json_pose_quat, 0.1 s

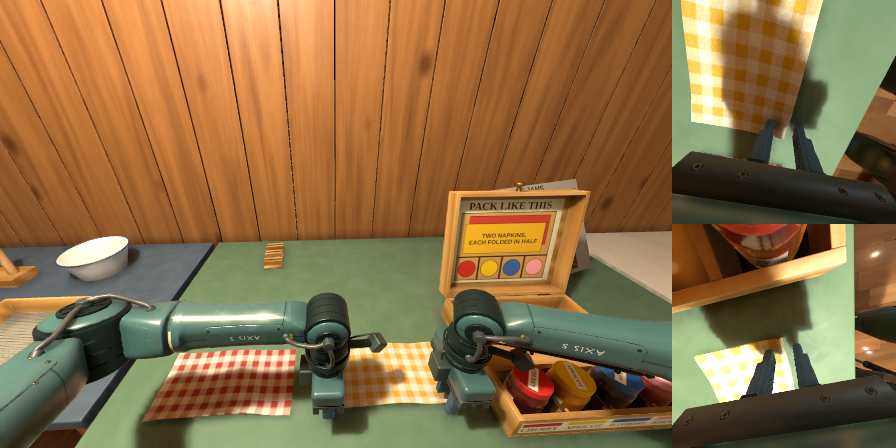R 365 -219 18, -1 0 -100, -100 -1 1, 25. L 367 1 18, 0 1 -100, -100 0 0, 26. Base. Camera 120 -4 512, 88 -3 -46, -4 -100 0
{"right": {"position": [0.365, -0.219, 0.018], "rotation": [0.002, 0.710, -0.704, -0.003], "gripper": 0.025}, "left": {"position": [0.367, 0.001, 0.018], "rotation": [0.003, -0.708, 0.706, 0.004], "gripper": 0.026}, "base": [0.000, 0.000, 0.000]}

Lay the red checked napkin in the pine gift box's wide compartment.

{"right": {"position": [0.360, -0.219, 0.021]}, "left": {"position": [0.363, 0.001, 0.021]}}
